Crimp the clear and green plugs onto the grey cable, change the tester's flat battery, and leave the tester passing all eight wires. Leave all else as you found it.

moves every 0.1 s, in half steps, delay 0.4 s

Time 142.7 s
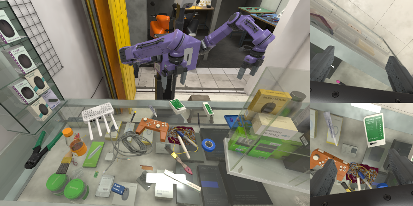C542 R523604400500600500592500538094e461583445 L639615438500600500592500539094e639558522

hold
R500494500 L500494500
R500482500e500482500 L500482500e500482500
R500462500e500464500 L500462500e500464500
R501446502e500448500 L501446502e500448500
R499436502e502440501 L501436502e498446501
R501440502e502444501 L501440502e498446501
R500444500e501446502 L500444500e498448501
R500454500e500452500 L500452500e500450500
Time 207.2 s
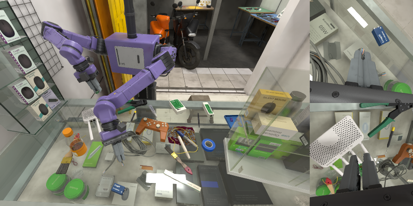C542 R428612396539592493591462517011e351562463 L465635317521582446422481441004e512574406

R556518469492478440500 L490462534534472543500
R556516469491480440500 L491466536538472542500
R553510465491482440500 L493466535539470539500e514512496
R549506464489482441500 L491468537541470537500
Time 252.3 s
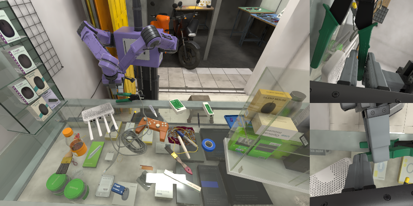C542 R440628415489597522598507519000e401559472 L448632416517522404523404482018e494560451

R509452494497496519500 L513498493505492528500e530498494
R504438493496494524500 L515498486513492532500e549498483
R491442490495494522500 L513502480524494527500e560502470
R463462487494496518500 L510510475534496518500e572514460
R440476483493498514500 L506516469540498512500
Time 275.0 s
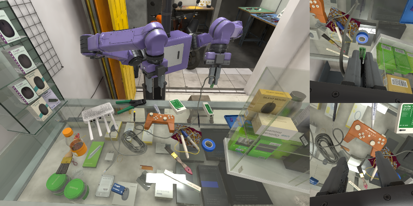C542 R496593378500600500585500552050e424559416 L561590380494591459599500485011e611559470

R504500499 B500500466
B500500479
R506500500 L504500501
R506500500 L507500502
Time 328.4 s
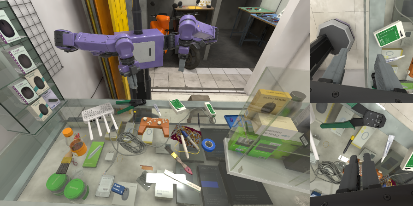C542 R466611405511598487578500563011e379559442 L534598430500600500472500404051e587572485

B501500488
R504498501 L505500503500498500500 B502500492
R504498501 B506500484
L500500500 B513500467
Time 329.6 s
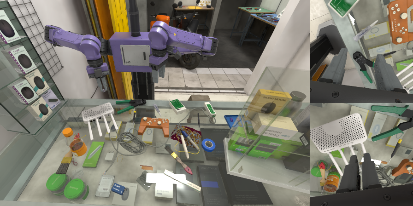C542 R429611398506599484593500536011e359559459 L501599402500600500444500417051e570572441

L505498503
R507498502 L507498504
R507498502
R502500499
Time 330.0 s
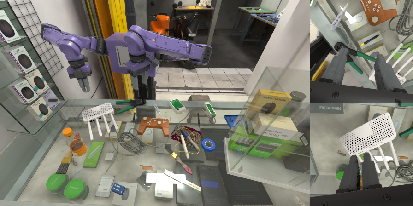C542 R408611398504599483598499521011e349559469 L480599390500600500432500427051e555571417

L498500499
L498500499
hold
hold
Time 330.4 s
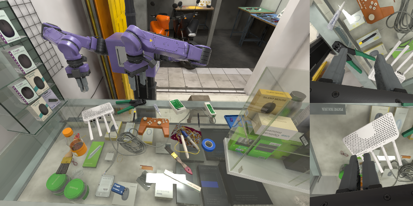C542 R408611398503598483598500520011e349559469 L480598389500600500431500428051e554571415

hold
hold
hold
L497502495498504501500
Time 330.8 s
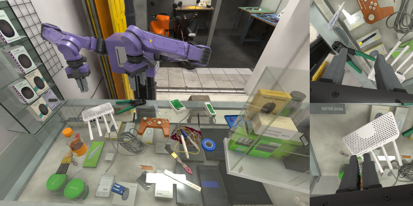C542 R408611398504599483598500520011e349559469 L479598389500600500431500428051e554571415

L490508476488520503500
L479518452476540504500
L467528428468556504500
L459536414463564501500e464582466
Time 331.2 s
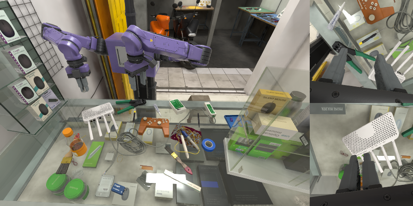C542 R408611398504599483598500520011e349559469 L480598389500600500431500428051e554571415

L453540401460566498500
L449544393458564497500
L448546388459560492500e442600478
L448548390460556490500e446588485
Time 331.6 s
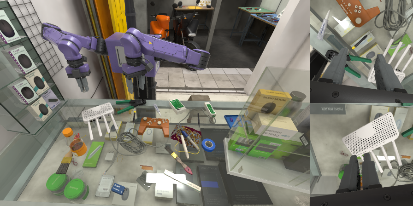C542 R408611398503598483598500520011e349559469 L476602380496599487415490448051e551581411

L448550390460554488500e450570490
L448552390459552486500
L448552390456552483500
L449552392455550479500e459546501
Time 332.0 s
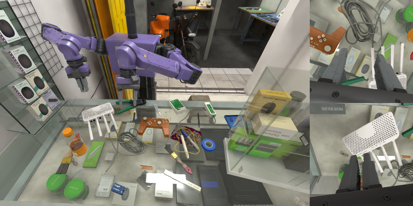C542 R408611398504599483598500520011e349559469 L468608364490594469403484483051e544594407

L450554395452550475500e463538501
L451558399452550473500e468532502
L455558406448550468500e478524504
L460556418448548468500e485522504
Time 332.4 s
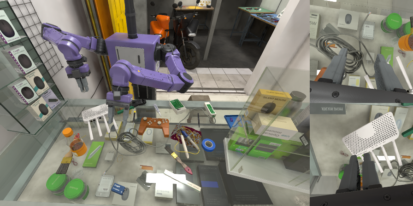C542 R408611398504599483598500520011e349559469 L458618344485586451402493518051e535605406

L470556440460536475500e486520504
L479554460476522486500e486520504
L490536478
L496518491
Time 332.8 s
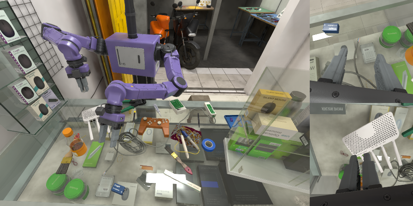C542 R408611398504599483598500520011e349559469 L450628326481573434413518546051e528610406

hold
hold
hold
L505504495507498511468
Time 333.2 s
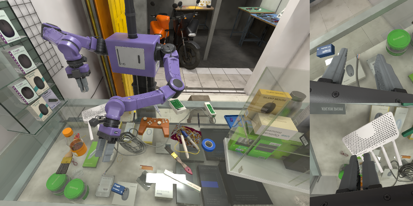C542 R408611398504599483598500520011e349559469 L445637317477563426425537554051e526614407

L510510489514494523500
L517514485521492532500
L517514485524492535500e511508503
L517516485521494534500e512512505
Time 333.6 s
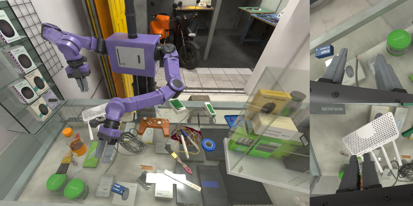C542 R408611398504599483598500520011e349559469 L445638317477562425424537554050e526614407

L513522488520494530500e508516506
L508530492514496521500
L503534497
L501532498
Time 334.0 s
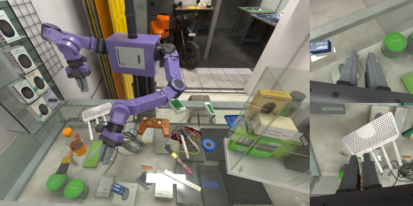C542 R408611398504599483598500520011e349559469 L448640314468566432417515554019e528615407

L502530499
L500520500
hold
hold
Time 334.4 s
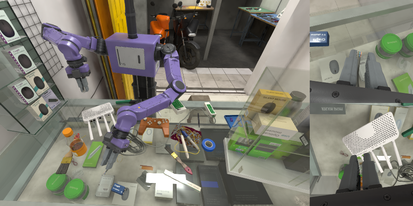C542 R408611398504599483598500520011e349559469 L449646313461567437415500553019e528617408

L500504500502500499500
hold
hold
L500504500500500500482
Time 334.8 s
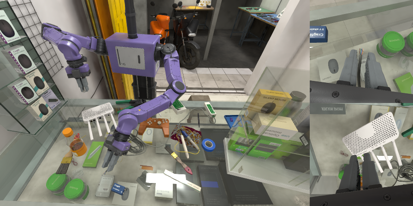C542 R408611398504598483598500520011e349559469 L449648313461566436415500553018e528618408

hold
hold
hold
hold
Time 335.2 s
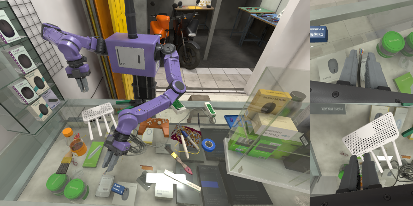C542 R408611398504599483598500520011e349559469 L449648313461567437415500553019e529618408

hold
L498482501
L498458501e499488496
L500436500e498482494
L501430504500498500500e500478494
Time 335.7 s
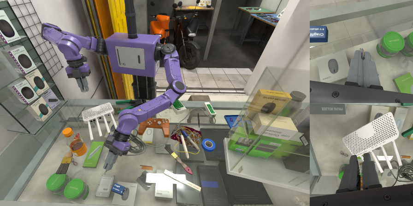C542 R408611398504599483598500520011e349559469 L449648313461566436415500553004e529618408

L504426507e507474494
L507422511498496501500e511474493
L512420513498494501500e513476494
L513414517498494501500e515474496
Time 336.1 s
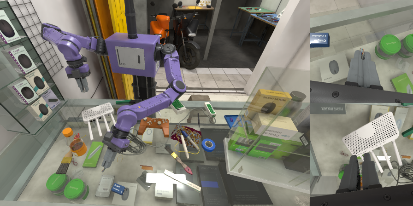C542 R408611398504599483598500520011e349559469 L449640313461567437415500552004e529615407

L514412521497492503500e517472495
L516408523497492503500e520468497
L516410523496490501500e522456496
L516408523496492501500e519448495
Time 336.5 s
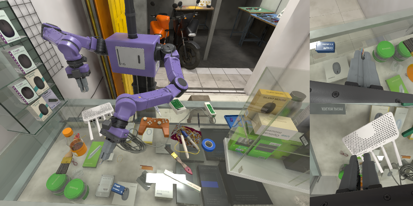C542 R408611398504599483598500520011e349559469 L451627315462566435413500550004e530612407

L516410521496490501500e516454498
L515408519497492503500e508462498
L515408519497490503500
L517406516496490501500
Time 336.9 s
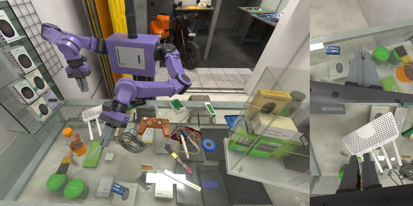C542 R408611398504599483598500520011e349559469 L453611319465564431411500545004e534606406

L516406514494490502500e495458497
L516404512494490502500e494458500
L515402510494490502500e487456499
L515400509494490502500e484452500
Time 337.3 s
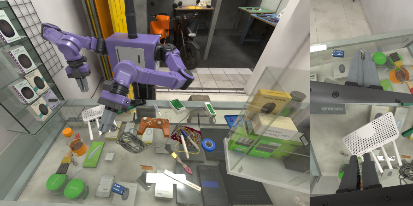C542 R408611398504599483598500520011e349559469 L456595322468562428408500540004e536598405

L515400509494490502500e484452502
L514402507494490502500e483442505
L514402507494490502500e488434509
L514404507494490502500e487436512
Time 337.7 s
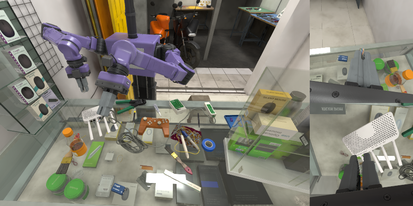C542 R408611398504599483598500520011e349559469 L460575324473558424406500534004e534588405

L514402507495490503500e478440512
L516408506495490503500e476450512
L510436506
hold
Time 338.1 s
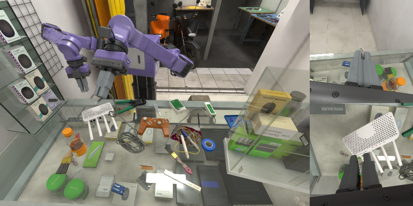C542 R408611398504599483598500520011e349559469 L462557325477555420404500528004e531577406

hold
hold
hold
L500500500
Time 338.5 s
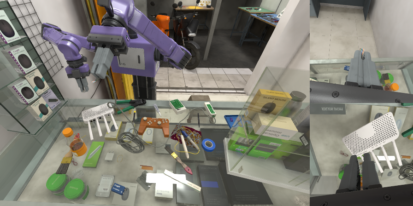C542 R408611398504599483598500520011e349559469 L464545326480553418403500524004e528570408

hold
hold
hold
hold
L532514504515472502500
